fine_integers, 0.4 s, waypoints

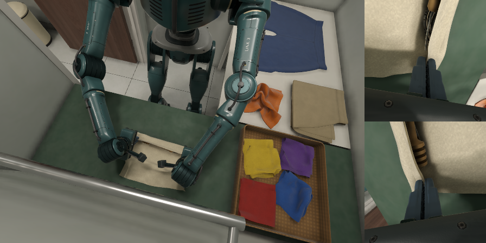R 483 -111 815, -43 6 -90, 89 -12 -44, 2. L 512 124 818, -44 6 -90, -89 11 44, 2. Base. Camera 638 89 1530, -36 -2 -93, -17 99 5
48252,-11056,81495,-20810,-18281,4180,185,51199,12407,81771,18543,-20992,-4962,226,0,0,0

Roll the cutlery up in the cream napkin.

48232,-11071,81491,-20923,-18361,4118,1185,51215,12413,81772,18634,-21081,-4918,826,-1,-6,1
